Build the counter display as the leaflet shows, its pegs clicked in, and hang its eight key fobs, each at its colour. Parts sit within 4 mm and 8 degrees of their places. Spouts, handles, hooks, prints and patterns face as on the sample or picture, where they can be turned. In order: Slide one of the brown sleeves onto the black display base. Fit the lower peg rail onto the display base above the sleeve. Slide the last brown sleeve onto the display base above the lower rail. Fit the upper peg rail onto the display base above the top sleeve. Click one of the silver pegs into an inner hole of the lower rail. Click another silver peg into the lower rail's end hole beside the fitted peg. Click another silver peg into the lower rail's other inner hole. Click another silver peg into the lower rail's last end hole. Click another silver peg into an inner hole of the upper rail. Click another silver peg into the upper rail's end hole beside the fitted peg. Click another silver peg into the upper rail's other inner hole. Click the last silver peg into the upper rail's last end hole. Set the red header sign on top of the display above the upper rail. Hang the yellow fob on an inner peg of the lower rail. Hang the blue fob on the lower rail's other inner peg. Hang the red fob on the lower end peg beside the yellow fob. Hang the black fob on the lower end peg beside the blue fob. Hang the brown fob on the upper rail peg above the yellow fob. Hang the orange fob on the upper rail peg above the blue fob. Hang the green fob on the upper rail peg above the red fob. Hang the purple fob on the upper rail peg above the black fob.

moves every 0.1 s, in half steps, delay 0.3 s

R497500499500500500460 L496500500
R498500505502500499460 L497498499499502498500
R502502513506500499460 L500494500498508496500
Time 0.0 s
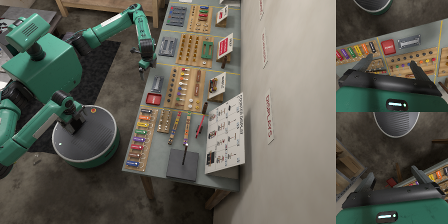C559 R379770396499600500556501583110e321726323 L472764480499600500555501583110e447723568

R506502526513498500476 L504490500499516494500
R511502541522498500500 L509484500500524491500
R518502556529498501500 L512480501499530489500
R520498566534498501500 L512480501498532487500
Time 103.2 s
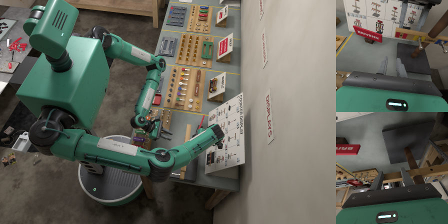C559 R530791371453588508483500401051e490701315 L506798391580558487482502402025e481752485

L491512542507500534500
L491512542507500536500
L491510540507500536500
L491510542507498536500
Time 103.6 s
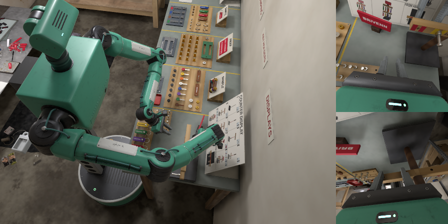C559 R530791371453588508483500401051e490701315 L505801400562578490483502402025e482746495

L491510542507498536500
L489508542507500536500
L489508540507500534500
L489508540507500534500
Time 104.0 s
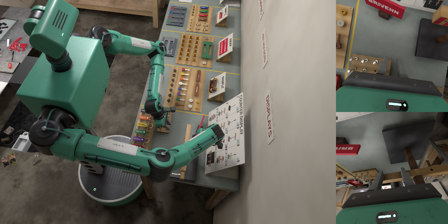C559 R530791371453588508483500401051e490701315 L503803410538592495483501401025e483740503

L489506540507500534500
L491504532505500528500
L495502520503498518500
L496498510502498510500
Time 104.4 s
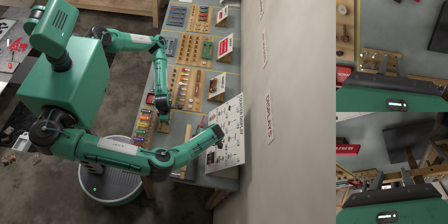C559 R530791371453588508483500401051e490701315 L501805419513599499483502401025e483735509

hold
hold
hold
L496510498
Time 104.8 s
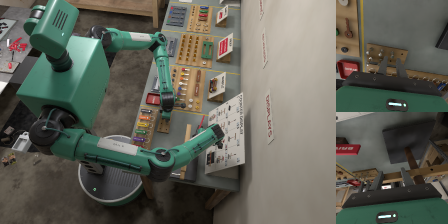C559 R530791371453588508483500401051e490701315 L501806423500600501484501401025e483732511

L496522500500502500500
L498536498
L498544498
L496542498
L498534498
